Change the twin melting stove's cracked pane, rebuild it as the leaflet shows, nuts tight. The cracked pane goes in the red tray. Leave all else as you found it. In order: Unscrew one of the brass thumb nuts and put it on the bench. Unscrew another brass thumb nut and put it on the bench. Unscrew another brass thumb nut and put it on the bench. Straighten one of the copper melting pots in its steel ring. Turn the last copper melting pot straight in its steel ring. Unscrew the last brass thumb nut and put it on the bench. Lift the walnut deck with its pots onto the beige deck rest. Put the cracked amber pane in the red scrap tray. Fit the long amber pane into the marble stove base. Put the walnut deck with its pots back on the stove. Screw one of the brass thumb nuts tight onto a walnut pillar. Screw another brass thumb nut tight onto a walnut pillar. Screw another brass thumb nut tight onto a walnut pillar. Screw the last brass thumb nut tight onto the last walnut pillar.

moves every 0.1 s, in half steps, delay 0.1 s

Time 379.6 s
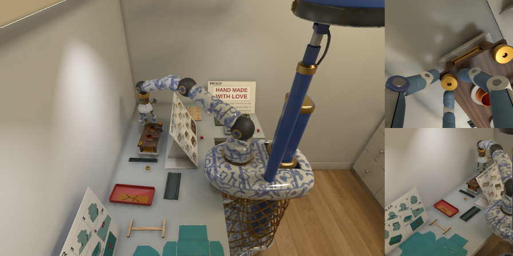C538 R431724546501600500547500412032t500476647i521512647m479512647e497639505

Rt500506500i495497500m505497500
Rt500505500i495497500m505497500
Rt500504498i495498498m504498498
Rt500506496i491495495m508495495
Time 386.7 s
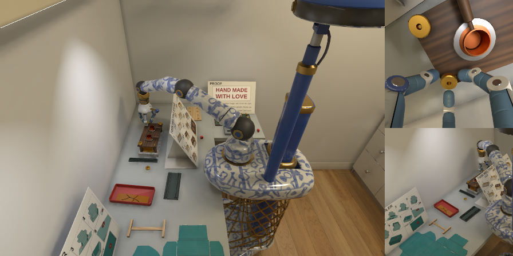C538 R431724546500600501422501437033t500475647i521512647m479512647e494638500

R500498500500392500500
R500498500500390500500
R500500497500392500500
R500502500500404500500
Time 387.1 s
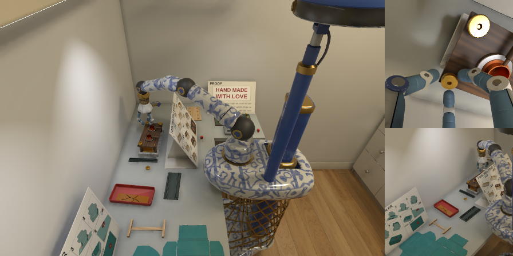C538 R431724546500600500495500400033t500475647i521512647m479512647e496638503

R500502500500426500500
R500502500500454500500t500506500i495497500m505497500
R500500500500480500500t500511500i491495500
Rt500506500i496498500m505497500
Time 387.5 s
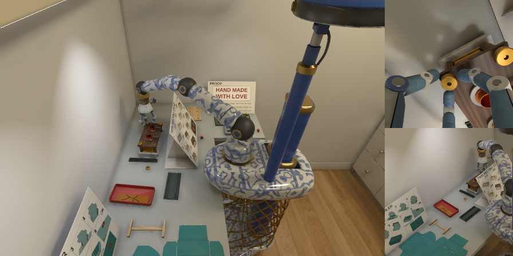C538 R431724546500600500549500413031t500476647i520512647m479512647e497638505

Rt500506500i499500500m506497500
Rt500503498i496498498m503498498
Rt500507497i492495496m507496496
Rt500508496i489493495m508495495
hold
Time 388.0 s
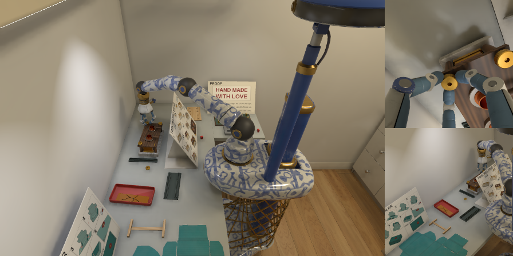C538 R431724546500600500551500414021t500483647i517510647m484509647e497639505

R501498499500512500500i491494496
R500498500500534500500m508496497
R499500499500562500500
R500500500500590500500
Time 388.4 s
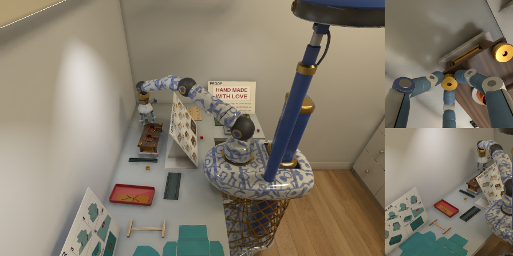C538 R431724546500600500534500406020t500483647i517508647m485510647e497638505

R500498500500604500500t500508496i489495495m507494496
R500498500500608500500t500509496i487495494m508493495
R501500499500608500500t500510496i486495494m509492495
R500500500500608500500
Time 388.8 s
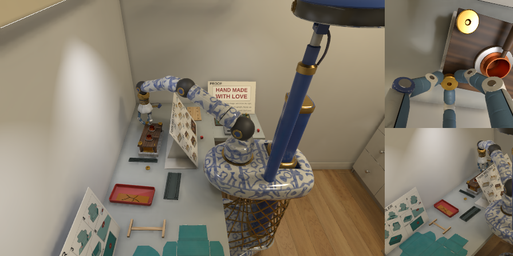C538 R431724546500600500458500409020t500483647i517508647m485510646e496638502

R500498500500608500500m509493495
R500498500500608500500i487494494
R499500499500608500500
R499500499500608500500
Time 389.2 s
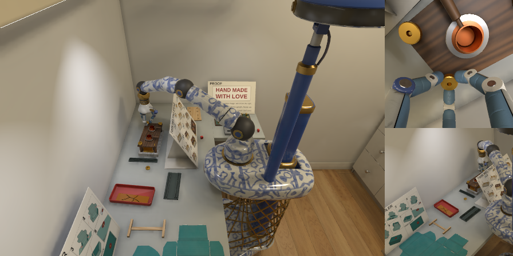C538 R431724546500600500405500470019t500483647i516508647m485509646e494638500

R500498500500610500500
R500500500500610500500e486506481
R500500500500608500500
R499498501501608499500
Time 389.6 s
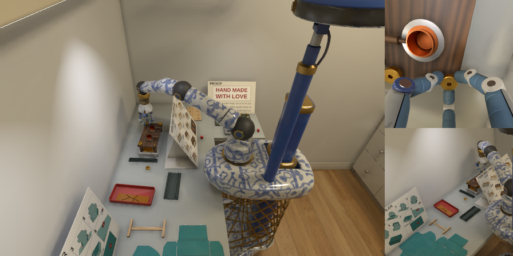C538 R431724546500600500414500551019t500483647i516508647m485509647e492639496

R499498501500608500500
R500500500500608500500
R500500500500608500500
R499498501501608499500
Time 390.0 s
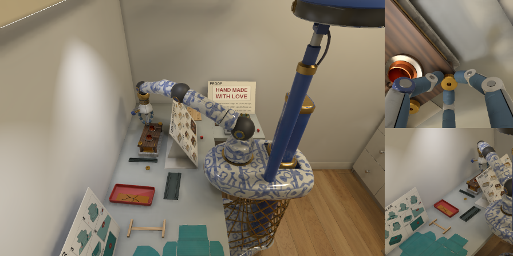C538 R431724546500600500479500598019t500483647i516508647m484509647e490640494

R501498501501608499500
R501500501501608501500
R501498501501610501500
R501498501501610499500
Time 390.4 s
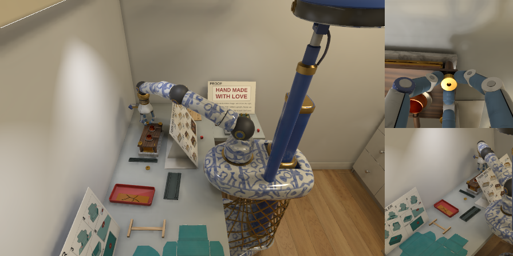C538 R431724546500600500558500581019t500483647i516508647m484509647e488641492

R500500500501608499500
R501498501500608500500
R501498501500596500500
R501498501501574499500
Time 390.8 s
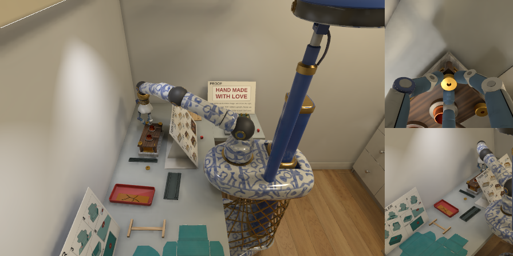C538 R431724546500600500599500513019t500483647i515508647m484509647e487643490

R500498500500546500500
R500498500500520500500
R501498501t501508496i492496496m506494496
Rt501508496
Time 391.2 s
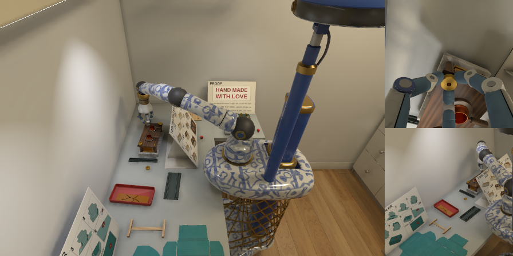C538 R431724546500600500599500483019t500483647i516509647m484509647e486644489

Rt501508496
Rt500504498i496498498m504497498
Rt500500501i500499500m501500500
Rt500499500i501500500m500501500
Rt500499500i501501500m499501500
Rt500498500i502501500m499501500
Rt500498500i503502500m498502500
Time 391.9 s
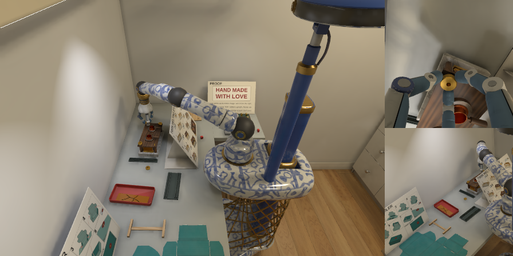C538 R431724546500600500599500484024t500480647i517510647m481510647e486644489

Rt500494500i504503500m496503500
Rt500496499
Rm499501500
hold
R500500500500488500500
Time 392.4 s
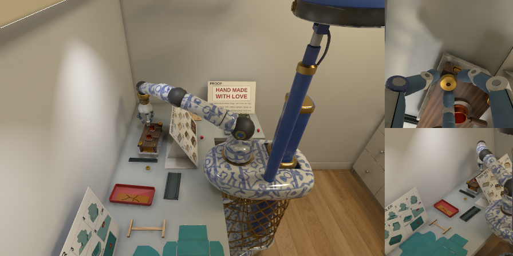C538 R431724546500600500599500484033t500476647i521512647m478512647e486644489

R500498500500466500500
R500498500500438500500
R499498499500412500500
R500498500500396500500
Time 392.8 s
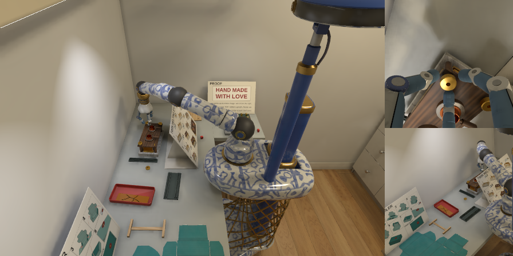C538 R431724546500600500600500510033t500476647i521512647m479512647e487643490

R501500499500392500500e504492504
R501500499499392501500
R500500500499392501500
R501498501500390500500
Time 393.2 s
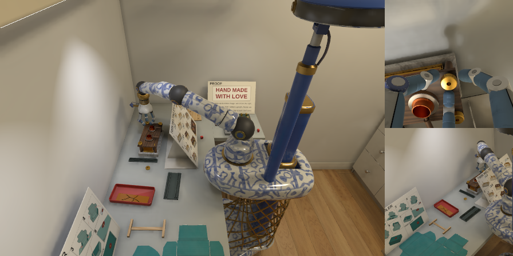C538 R431724546500600500562500579033t500476647i521513647m479512647e488641491

R500498500500390500500
R499500499499392499500
R500500500499392499500
R500500500500392500500
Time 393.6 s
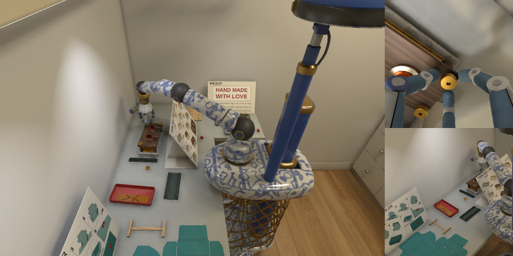C538 R431724546500600500483500598033t500476647i521513647m479512647e490640494

R500498500500392500500
R500498500500392500500e504498507
R500500500499392501500
R501500499500392500500
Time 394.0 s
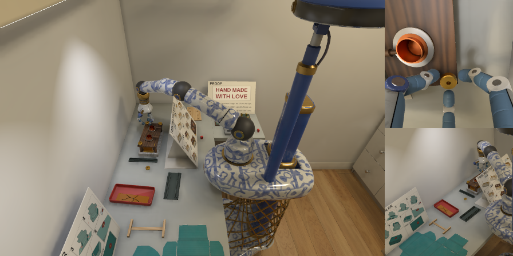C538 R431724546500600501416500554033t500476647i521513647m479512647e491639496

R500500500500392500500
R499500499499392499500
R500500500499392499500
R500498500500390500500
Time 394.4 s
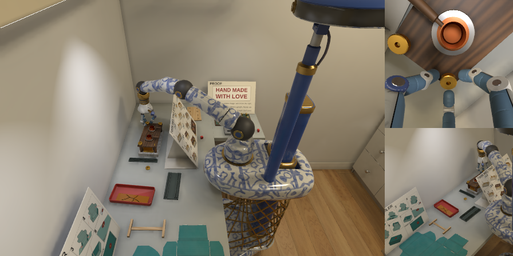C538 R431724546500600500403500474033t500476647i521513647m479512647e493639499

R500500500500392500500
R500500500500392500500
R500500500499392501500
R501498499499392501500
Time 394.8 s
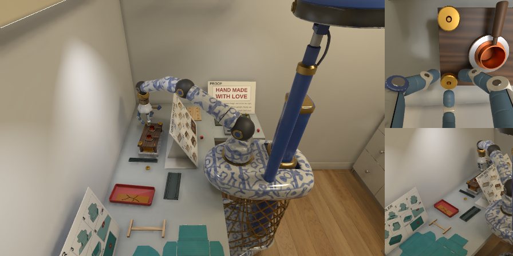C538 R431724546500600500455501411033t500476647i521513647m479512647e495639502

R500498500500392500500
R500500500500404500500
R500502500500426500500
R500502500500454500500t500506500i495497500m505497500
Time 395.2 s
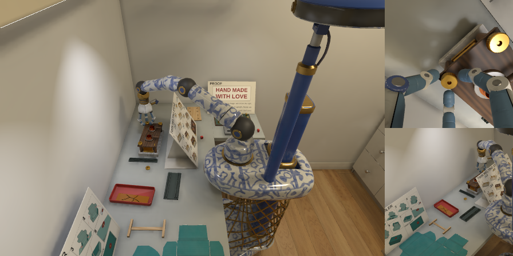C538 R431724546500600500532500405033t500476647i521513647m479512647e497639505

R500500500500480500500t500510500
Rt500505500i495497500m505497500
Rt500505500i495497500m506497500
Rt500503498i496497498m504498498
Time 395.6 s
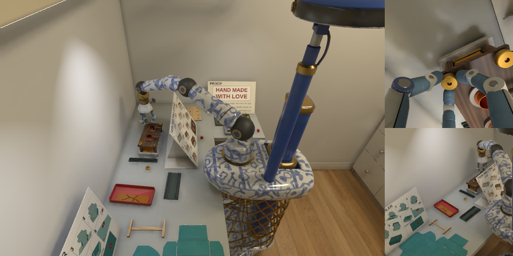C538 R431724546500600500551500414023t500482647i517511647m483510647e497639505

Rt500506497i492495496m508496496
Rt500509495i488493493m511493493
hold
R500500500500512500500t500509496
R500500500500534500500
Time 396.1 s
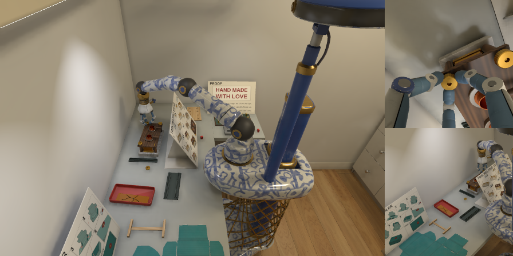C538 R431724546501600500550500413020t500483646i516509647m485509647e497639505

R500498500500560500500
R500498500501586501500
R500500500501602501500
R500498500500606500500
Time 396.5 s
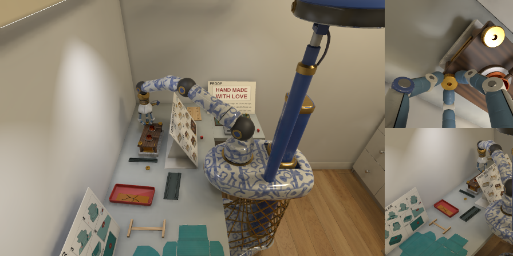C538 R431724546500600501500501400020t500483646i516509647m485509646e497638504

R500498500499606499500
R500500500500604500500e487500482
R500500500500604500500
R500498500500606500500
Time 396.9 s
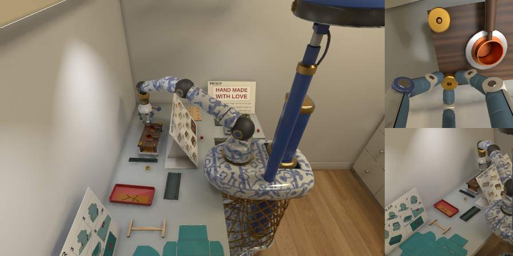C538 R431724546500600500428500431020t500483646i516509647m485509646e494638501

R500498500500606500500
R500498500501606499500
R499500499501606499500
R500500500500606500500
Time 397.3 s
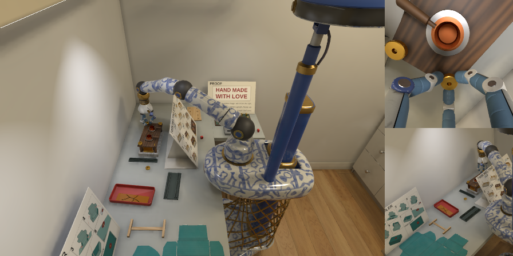C538 R431724546501600500400500505020t500483646i516509646m485508646e492639498

R500498500500604500500
R500498500500604500500
R500498500501606501500
R500498500501606501500
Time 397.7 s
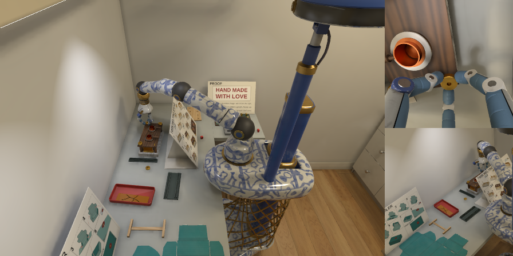C538 R431724546500600500435500576020t500482646i516509646m485508646e491640496

R499498501500604500500
R499498501500604500500
R500498500501606499500
R500500500501606499500
